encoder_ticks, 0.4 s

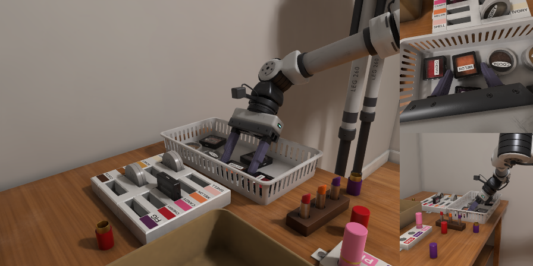R joints -25 102 111 117 -50 -69 77, 758 -215 19, 63 -3 -78, -4 -100 0, 65. Torso joints 574. Camera 1246 111 316, -69 -63 -36, -66 75 -3
1763,3208,3308,3374,1482,1258,2926,65,574

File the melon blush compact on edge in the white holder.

1764,3207,3309,3373,1483,1258,2925,52,574
